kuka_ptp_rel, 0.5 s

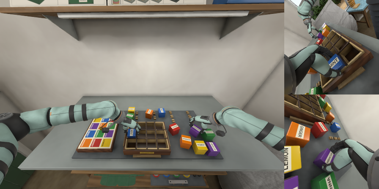R joints 45 74 -41 102 98 -59 10, 523 -287 60, 0 0 -100, 76 64 0, 43, tips 13 10 104, 20 65 105, 6 66 105. L joints 78 59 -75 104 116 -52 -21, 471 81 68, 5 -2 -100, -5 100 -3, 44, tips 12 -9 104, 20 -65 105, 5 -65 105. Torso joints 235. Base. Camera 158 4 538, 83 5 -56, 6 -100 -1

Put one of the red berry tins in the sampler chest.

R: PTP_REL {A1 0.08, A2 -0.17, A3 -0.08, A4 -0.08, A5 -0.13, A6 -0.05, A7 0.10}
R: GRIP(26.3)
R: SET_thumb({thumb_x 0.8, thumb_y 12.6, thumb_z -0.8})
R: SET_index({index_x 0.1, index_y -2.0, index_z 0.1})
R: SET_middle({middle_x 0.0, middle_y -2.5, middle_z -0.8})
L: PTP_REL {A1 1.55, A2 1.94, A3 1.14, A4 0.28, A5 2.68, A6 -1.42, A7 1.62}
L: GRIP(58.7)
L: SET_thumb({thumb_x 0.4, thumb_y 6.4, thumb_z 0.1})
L: SET_index({index_x 0.1, index_y -9.0, index_z 0.1})
L: SET_middle({middle_x 0.1, middle_y -9.2, middle_z 0.2})
